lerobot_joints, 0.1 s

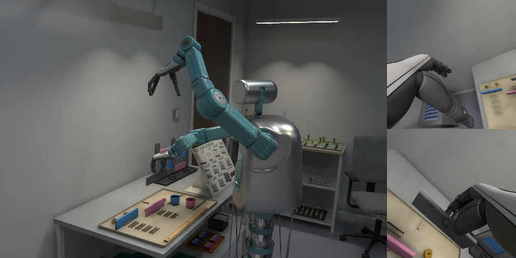R joints 79 13 -83 96 25 -105 95, 546 -55 188, 18 -11 -98, 90 -37 21, 4, tips 17 38 123, 21 58 124, 4 57 121. L joints 132 26 -63 70 79 -115 42, 478 184 624, 0 0 -100, -100 0 0, 96, tips 15 12 123, 21 -106 124, 4 -106 125. Torso joints 347. Base. Camera 264 1648 750, 6 -98 -18, -100 -7 4
{"right_j1.pos": 78.9, "right_j2.pos": 12.7, "right_j3.pos": -83.3, "right_j4.pos": 95.9, "right_j5.pos": 25.4, "right_j6.pos": -105.1, "right_j7.pos": 94.7, "right_grip.pos": 4, "right_thumb_x.pos": 16.7, "right_thumb_y.pos": 38.3, "right_thumb_z.pos": 122.6, "right_index_x.pos": 21.4, "right_index_y.pos": 57.8, "right_index_z.pos": 123.7, "right_middle_x.pos": 3.8, "right_middle_y.pos": 56.6, "right_middle_z.pos": 121.2, "left_j1.pos": 131.6, "left_j2.pos": 25.5, "left_j3.pos": -62.6, "left_j4.pos": 69.9, "left_j5.pos": 79.3, "left_j6.pos": -115.1, "left_j7.pos": 41.8, "left_grip.pos": 100, "left_thumb_x.pos": 15.2, "left_thumb_y.pos": 12.0, "left_thumb_z.pos": 123.1, "left_index_x.pos": 21.2, "left_index_y.pos": -105.7, "left_index_z.pos": 124.2, "left_middle_x.pos": 4.1, "left_middle_y.pos": -106.2, "left_middle_z.pos": 125.3, "t1.pos": 347.0, "forward.pos": 0.0, "left.pos": 0.0, "turn_left.pos": 0.0}

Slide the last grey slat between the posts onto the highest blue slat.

{"right_j1.pos": 81.0, "right_j2.pos": 21.6, "right_j3.pos": -81.5, "right_j4.pos": 103.5, "right_j5.pos": 28.6, "right_j6.pos": -105.6, "right_j7.pos": 92.2, "right_grip.pos": 0, "right_thumb_x.pos": 17.9, "right_thumb_y.pos": 52.4, "right_thumb_z.pos": 116.9, "right_index_x.pos": 20.8, "right_index_y.pos": 50.2, "right_index_z.pos": 120.8, "right_middle_x.pos": 4.2, "right_middle_y.pos": 51.2, "right_middle_z.pos": 118.5, "left_j1.pos": 131.5, "left_j2.pos": 25.6, "left_j3.pos": -62.6, "left_j4.pos": 70.0, "left_j5.pos": 79.3, "left_j6.pos": -115.1, "left_j7.pos": 41.9, "left_grip.pos": 100, "left_thumb_x.pos": 15.2, "left_thumb_y.pos": 12.0, "left_thumb_z.pos": 123.1, "left_index_x.pos": 21.2, "left_index_y.pos": -105.7, "left_index_z.pos": 124.2, "left_middle_x.pos": 4.1, "left_middle_y.pos": -106.2, "left_middle_z.pos": 125.3, "t1.pos": 347.6, "forward.pos": 0.1, "left.pos": 0.2, "turn_left.pos": 0.0}
